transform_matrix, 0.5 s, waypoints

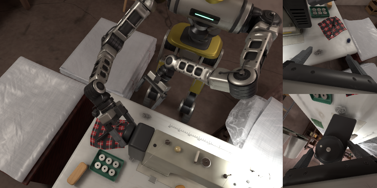R 601 -87 183, 33 82 -47, -82 0 -57, 110. L 392 -103 101, 62 -29 -73, -43 -90 0, 110. Camera 802 13 926, -45 -15 -88, -41 91 5
right matrix: 0.468 -0.819 0.331 0.601 -0.573 0.004 0.820 -0.087 -0.673 -0.573 -0.468 0.183; gripper: 0.110
left matrix: 0.658 -0.428 0.620 0.392 -0.312 -0.904 -0.292 -0.103 0.685 -0.001 -0.728 0.101; gripper: 0.110

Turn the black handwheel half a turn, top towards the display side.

right matrix: 0.209 -0.966 0.152 0.601 -0.576 0.004 0.818 -0.086 -0.790 -0.259 -0.555 0.184
left matrix: 0.659 -0.427 0.620 0.392 -0.312 -0.904 -0.291 -0.103 0.685 -0.002 -0.729 0.101
